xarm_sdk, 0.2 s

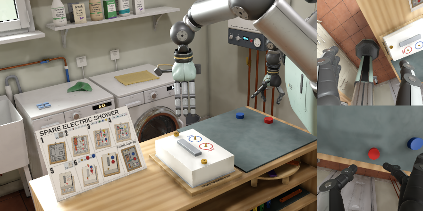R 27 -736 148, 0 1 -100, 80 -60 0, 55, tips 0 -37 145, 23 99 133, 0 35 147, -23 101 131. L 484 -35 439, 0 1 -100, 0 -100 -1, 126, tips 0 76 145, 23 -74 147, 0 -74 147, -23 -74 147. Base. Camera 485 1093 903, 7 -92 -38, -100 -5 -6
right.set_servo_cartesian([27.1, -735.7, 147.8, -179.9, -0.3, 52.9])
right.set_gripper_position(372)
right.move_thumb(0.0, -37.4, 144.9)
right.move_index(23.0, 98.6, 132.7)
right.move_middle(0.0, 35.4, 146.5)
right.move_ring(-23.0, 100.8, 130.9)
left.set_servo_cartesian([484.1, -35.2, 438.9, -179.6, 0.2, 0.0])
left.set_gripper_position(850)
left.move_thumb(0.0, 75.7, 144.9)
left.move_index(23.0, -74.1, 146.5)
left.move_middle(0.0, -74.1, 146.5)
left.move_ring(-23.0, -74.1, 146.5)
base.move(0.0, 0.0, 0.0)

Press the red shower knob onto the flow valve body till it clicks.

right.set_servo_cartesian([26.0, -733.6, 149.6, -180.1, -0.2, 52.9])
right.set_gripper_position(377)
right.move_thumb(0.0, -37.8, 144.9)
right.move_index(23.0, 102.8, 128.7)
right.move_middle(0.0, 36.4, 146.5)
right.move_ring(-23.0, 102.6, 129.1)
left.set_servo_cartesian([483.6, -32.0, 439.5, -179.8, 0.1, 0.0])
base.move(2.1, -22.6, 0.0)
